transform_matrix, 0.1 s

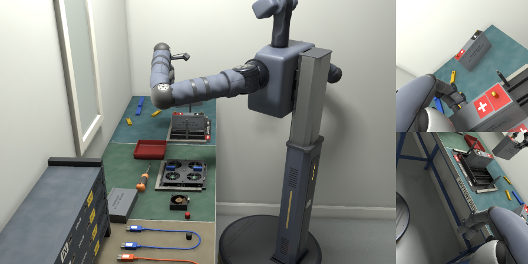R 273 -329 151, 0 0 -100, 27 96 0, 60, tips 15 10 124, 24 84 125, 6 85 125, -10 40 66, -21 39 60. L 489 204 219, -1 2 -100, -57 82 2, 28, tips 15 -25 124, 23 -68 125, 7 -68 126, -10 -43 55, -22 -42 51. Base. Camera -726 1514 874, 56 -70 -45, -78 -63 0
right matrix: -0.964 0.266 0.001 0.273 0.266 0.964 0.001 -0.329 -0.001 0.001 -1.000 0.151; gripper: 0.060; thumb: 0.015 0.010 0.124; index: 0.024 0.084 0.125; middle: 0.006 0.085 0.125; ring: -0.010 0.040 0.066; little: -0.021 0.039 0.060
left matrix: -0.819 -0.573 -0.007 0.489 -0.573 0.819 0.015 0.204 -0.003 0.016 -1.000 0.219; gripper: 0.028; thumb: 0.015 -0.025 0.124; index: 0.023 -0.068 0.125; middle: 0.007 -0.068 0.126; ring: -0.010 -0.043 0.055; little: -0.022 -0.042 0.051
base: 0.000 0.000 0.000

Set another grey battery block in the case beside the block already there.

right matrix: -0.964 0.266 0.003 0.272 0.266 0.964 0.001 -0.330 -0.002 0.002 -1.000 0.151; thumb: 0.015 0.009 0.124; index: 0.023 0.085 0.125; middle: 0.006 0.084 0.125; ring: -0.010 0.041 0.066; little: -0.021 0.039 0.059
left matrix: -0.814 -0.580 -0.013 0.457 -0.580 0.814 0.009 0.165 0.005 0.015 -1.000 0.221; gripper: 0.013; thumb: 0.019 -0.061 0.109; index: 0.021 -0.048 0.118; middle: 0.006 -0.048 0.117; ring: -0.010 -0.044 0.055; little: -0.021 -0.041 0.051
